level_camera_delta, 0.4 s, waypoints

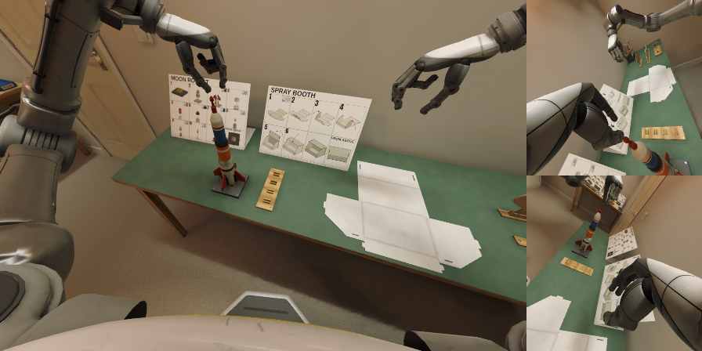R 372 218 416, 0 100 0, -84 0 54, 40, tips 14 23 134, 26 78 135, 7 79 135, -11 44 72. L -124 186 460, 19 98 4, -96 19 -21, 9, tips 16 -33 134, 16 -70 136, 7 -47 79, -11 -43 71. Base. Camera 591, 0 76 65, 100 0 0

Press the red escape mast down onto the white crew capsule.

R500500500500500500501t500500500i500501500m500500499r500499499 L532488499507500466501t501500500i500500500m500500500r500500500 B500500500
